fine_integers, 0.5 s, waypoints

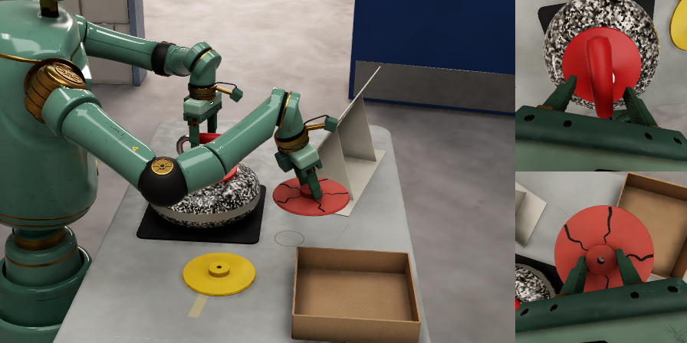R 580 -365 217, 35 7 -93, 15 -99 -2, 45. L 417 -34 195, 0 -1 -100, -65 -76 1, 75. Base. Camera 74 -1718 990, 25 86 -46, 96 -27 1
58024,-36466,21727,-30380,-2250,-5653,4517,41746,-3403,19522,29373,-10902,-33,7490,0,0,0

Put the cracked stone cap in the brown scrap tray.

59164,-41333,19649,-30834,1201,-5700,3521,41520,-2760,25819,29380,-10980,-73,7490,2,-17,-4
